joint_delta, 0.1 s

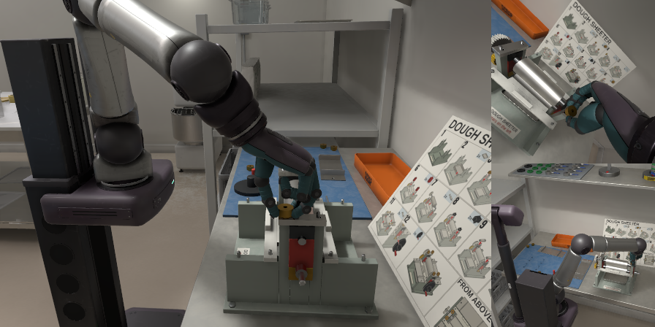R joints 69 26 23 85 26 55 -73, 460 -340 184, -1 0 -100, 98 20 -1, 16, tips 13 32 124, 24 63 125, 6 63 125, -10 40 64, -21 39 58. Torso joints 575. Base. Camera 450 -843 439, -9 94 -34, 100 8 -2

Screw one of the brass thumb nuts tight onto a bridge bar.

R444434442580483362695484t505528488i498488495m499488495r500500497l501501497 B500500500
